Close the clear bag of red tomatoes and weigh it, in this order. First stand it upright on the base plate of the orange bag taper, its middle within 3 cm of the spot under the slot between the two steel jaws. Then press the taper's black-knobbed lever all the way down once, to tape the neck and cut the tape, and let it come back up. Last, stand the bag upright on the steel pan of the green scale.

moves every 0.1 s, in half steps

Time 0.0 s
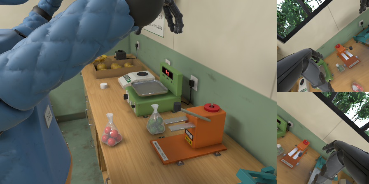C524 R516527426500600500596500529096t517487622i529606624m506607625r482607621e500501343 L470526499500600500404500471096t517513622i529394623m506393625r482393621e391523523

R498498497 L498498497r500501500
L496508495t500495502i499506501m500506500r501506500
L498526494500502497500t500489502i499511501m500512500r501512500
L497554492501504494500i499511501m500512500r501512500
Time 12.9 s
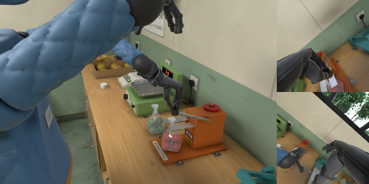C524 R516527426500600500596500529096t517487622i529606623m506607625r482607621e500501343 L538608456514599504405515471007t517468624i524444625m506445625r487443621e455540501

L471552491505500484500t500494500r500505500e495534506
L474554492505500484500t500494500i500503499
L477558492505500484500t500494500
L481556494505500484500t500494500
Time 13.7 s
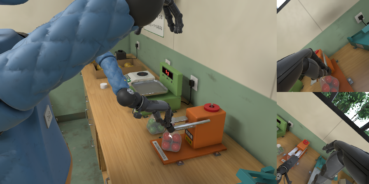C524 R516527426500600500596500529096t517487622i529606623m506607625r482607621e500501343 L531629454536593511411537473000t516462624i524451624m506450624r487448621e453558501

L497518500502500496500t501494498i500500499m500501500
Lt501492497m500501500
Lt501493498
hold
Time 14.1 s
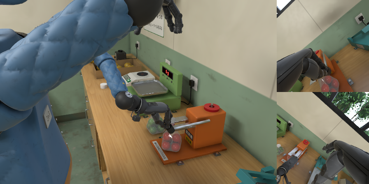C524 R516527426500600500596500529096t517487622i529606623m506607625r482607621e500501343 L531630454538592511412540473000t516462624i524452624m506450624r487448621e453559501

Lt501496499i500498500m500499500
Lt501496499
Li500497501
Li500497500
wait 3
Li500497500
L498512501t501497498i500496500
L501498502500500507500t500504500i501491502m500492502r499493501
L504478502498500511500t500519501i502474503m500478503r498481501
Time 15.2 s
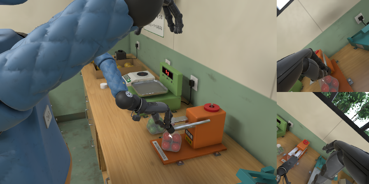C524 R516527426500600500596500529096t517487622i529606623m506607625r482607621e500501343 L530629454537592511411538473000t516463624i524451624m506448624r487447621e453559501

L514448505496498518500t500530500i503467502m500467501r497471500e505450506
L520426507494498522500t501526499i503466500m500471500r498478499e508430504
L527420510493500525500i502475497m500480498r499488499e509426499
L529420509493500528500i501486496r499492499
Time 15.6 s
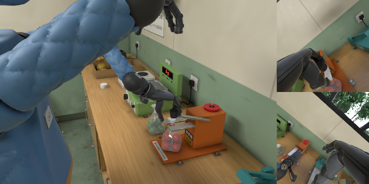C524 R517527426500600500596500529096t517487622i529606623m506607625r482607621e500501343 L535616455522597507407523471061t516492624i527414625m506414625r484420621e454546502

L534416510493500525500i501492497
L534418512493500520500i500496499
L519430533496500508500t500499500i500504501m500502500
L500452557501500494500i499507502m500502501e467474529
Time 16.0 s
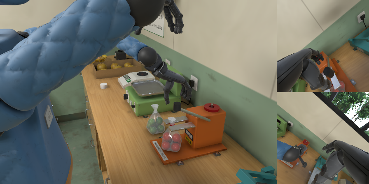C524 R517527425500600500596500529096t517487622i529606623m506607625r482607621e500501343 L541600459508600502405509471067t517494623i528408623m506412624r484414621e454535501

L489494570505500486500m500502501
L488536568507500482500
L493572542505500484500
L499590513505500486500
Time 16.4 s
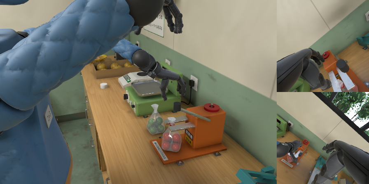C524 R516527426500600500596500529096t517487622i529606623m506607625r482607621e500501343 L540606473520598506406520472062t517493623i527414624m506414625r484414621e447540508

L502590499503500490500e511560492
L499580496501500494500e511552487
L497558500e507540490
L496536498500500497500e506528491
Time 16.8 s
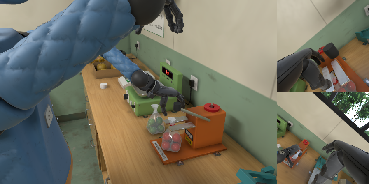C524 R517526426500600500596500529096t517487622i529606623m506607625r482607621e500501343 L540623474524597507407525472062t517493623i527414624m506414625r484414621e448551507

L495522496e505518494
Le505502496
L499498498
hold
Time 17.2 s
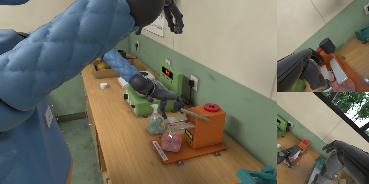C524 R517527426500600500596500529096t517487622i529606623m506607625r482607621e500501343 L540626473525597507408526472062t517493623i527414624m506414625r484414621e448553506

Lt500497500i500503500m500502500r500502500
L496506498t500494500i499506500m500505500r500505500
L494518499502500499500m500505500
L494532499t500495500i499505500m500505500r500505500
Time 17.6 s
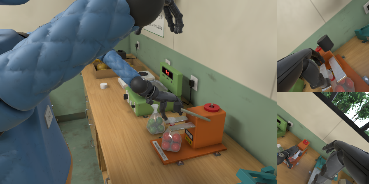C524 R516527426500600500596500529096t517487622i529606623m506607625r482607621e500501343 L540631474525597508408526472051t517487623i527420624m506419625r484419621e448555506

L494538499t500496500i500505500m500505500r500505500
L496532498t500496500i500505500m500505500r500505500
L499522498t500496500i500505500m500505500r500505500
L499510496t500496500i500505500m500505500r500505500
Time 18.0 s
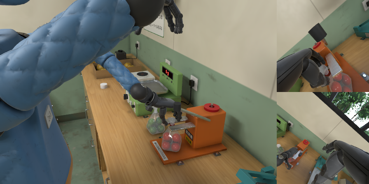C524 R517527426500600500596500529096t517487622i529606623m506607625r482607621e500501343 L539637474525597508408526472041t517483623i526425624m506424625r485425621e449559505

Lt500496500i500504500m500506500r500505500
Lt500496500i500504500m500506500r500505500
Lt500496500i500504500m500506500r500505500
Lt500496500i500504500m500506500r500505500
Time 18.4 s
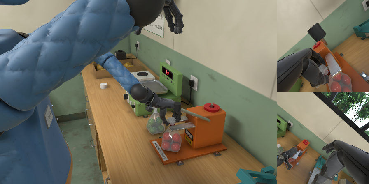C524 R517527426500600500596500529096t517487622i529606623m506607625r482607621e500501343 L539637474525597508408526472031t517478623i526431624m506432625r485431621e449559505

Lt500496500i500504500m500506500r500505500
Lt500496500i500504500m500506500r500505500
Lt500496500i500504500m500506500r500505500
Lt500496500i500504500m500501499r500505500
